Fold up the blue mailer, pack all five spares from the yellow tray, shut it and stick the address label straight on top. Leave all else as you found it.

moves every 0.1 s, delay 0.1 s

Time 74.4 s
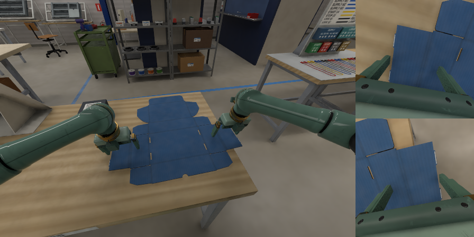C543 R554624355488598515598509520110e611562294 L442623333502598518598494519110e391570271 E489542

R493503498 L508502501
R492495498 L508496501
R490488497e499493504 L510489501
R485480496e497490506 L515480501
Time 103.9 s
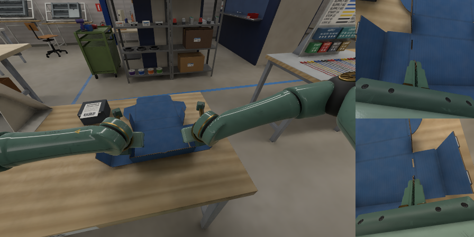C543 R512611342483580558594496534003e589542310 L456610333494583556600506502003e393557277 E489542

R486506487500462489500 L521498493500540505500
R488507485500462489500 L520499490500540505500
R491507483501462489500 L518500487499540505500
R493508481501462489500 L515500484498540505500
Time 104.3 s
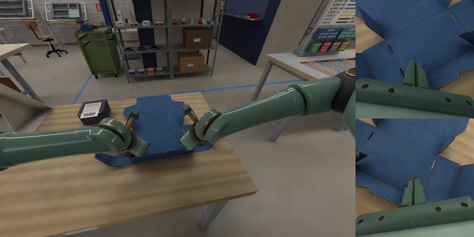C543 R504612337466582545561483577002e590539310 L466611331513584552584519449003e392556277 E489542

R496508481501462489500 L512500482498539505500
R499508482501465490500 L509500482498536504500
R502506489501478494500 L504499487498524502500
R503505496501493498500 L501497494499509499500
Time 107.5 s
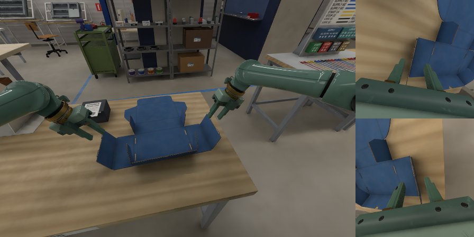C543 R540604362465594503592534521045e603541303 L422603336534592518590462521045e375553258 E489542

hold
hold
hold
R501499500 L501500500
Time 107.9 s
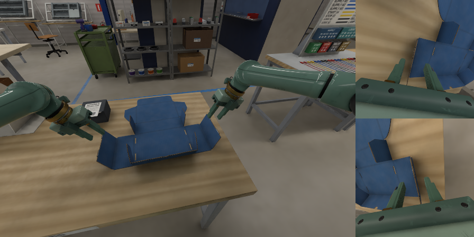C543 R540604362465593503591534522045e602541303 L421603336534592518590462521045e375553259 E489542

R501499500 L501499500
R500500501
hold
hold
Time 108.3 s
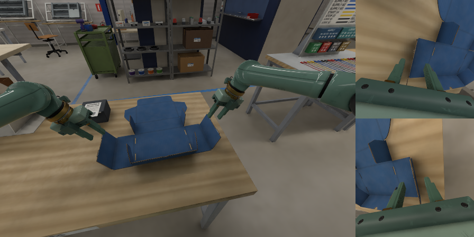C543 R540604363465593503592534522045e602541304 L421603336534592518590462521045e375554259 E489542

hold
R496512500499500501490 L500509501501500498496
R492525501499500502471 L501518503501500496485
R489530501 L503521504501500496500
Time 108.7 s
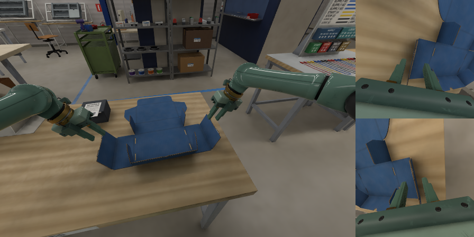C543 R539606363464593503591535521035e601542304 L421604337535592519590461520041e375555259 E489542

R489526501500500500484 L507519505501500498486
R493515500 L509519504
R498508499501500498500 L508519503500500500484
R496502498502500493500e494490504 L505512503
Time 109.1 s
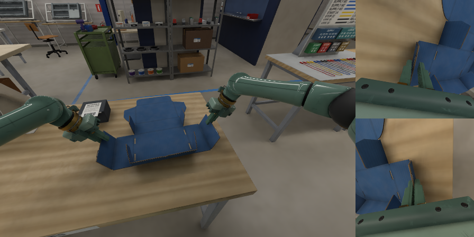C543 R535615364463593502591536521002e598548307 L424615339538590520589458520004e377560261 E489542

R492494497503500487500 L505506502499500501500
R489488497503500484500 L507499502498500507500
R488482498503499484500 L510491502496500514500
R486482496503499485500 L513484503496501517500
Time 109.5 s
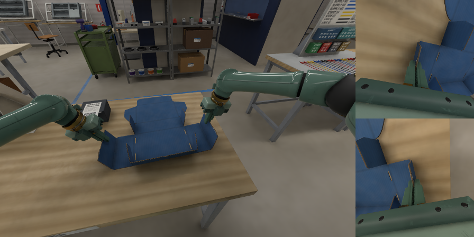C543 R533611363484598507597515522002e593541309 L425614339530594518592466521002e379559262 E489542

R484482495503499486500 L514480502496501516500
R482483494503499487500 L515481502497501515500
R481485495503499487500 L517482503497501515500
R480487494503500486500 L519483504496501515500
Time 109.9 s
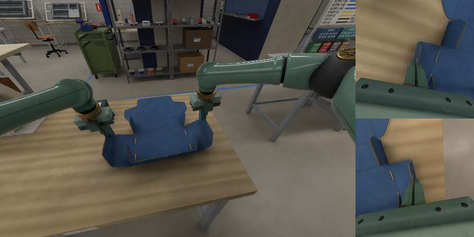C543 R528605362506599512597492522002e580532313 L429608340506599512597491522002e386551273 E489542

R478488494503500486500 L520485504496500515500
R477491494503499487500 L521488504497500515500
R479495495502499489500 L522489504497501515500
R493501498500500499500e490498500 L524491505497501515500
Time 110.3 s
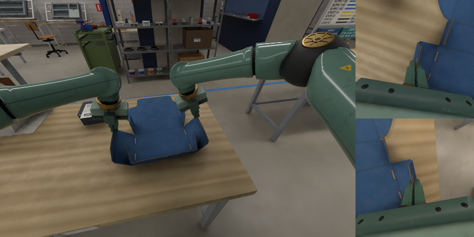C543 R519599360533592519591463521003e562526315 L437601342475597505595523522002e401542285 E489542

R509508502498500510500e525503500 L521494505497501512500
R518512504496500516500e541508500 L508500502500501502500
R517514503495500516500e541514499 L492507498503500491500
R513513503496500514500e536514497 L483512496504500485500
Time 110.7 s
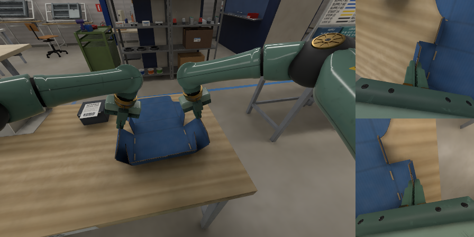C543 R523602361522596517594474522003e566526314 L441598343462593502591536521003e414537290 E489542

R512514502496500513540e531514496 L483514496504500484500
R508509501497500509540e520511497 L485514496503500485500
R502504499497500506540 L487514496502500487540
R494502497495500514540 L490508497501500493540
